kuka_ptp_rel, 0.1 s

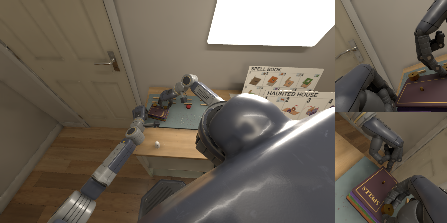R joints 86 55 -79 89 85 -70 -53, 459 -359 70, 7 2 -100, 69 72 6, 15, tips 16 32 124, 25 62 125, 5 62 125, -10 40 65, -21 39 59. L joints -12 38 -64 67 -30 -32 84, 516 -246 54, 37 -49 -79, -75 34 -57, 0, tips 21 -44 80, 18 -46 124, 6 -43 74, -10 -40 66, -22 -39 60. Torso joints 573. Base. Head -41 52. Camera 89 -52 628, 46 -41 -79, -66 -75 0

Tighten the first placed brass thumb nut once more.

R: PTP_REL {A1 0.86, A2 -0.19, A3 -0.65, A4 1.28, A5 -1.31, A6 1.20, A7 3.05}
R: GRIP(10.7)
R: SET_thumb({thumb_x -0.3, thumb_y 4.1, thumb_z -1.5})
R: SET_middle({middle_x 0.1, middle_y -1.5, middle_z -1.4})
L: PTP_REL {A1 -0.03, A2 0.04, A3 -0.01, A4 0.09, A5 0.09, A6 -0.12, A7 -0.08}
L: GRIP(0.2)
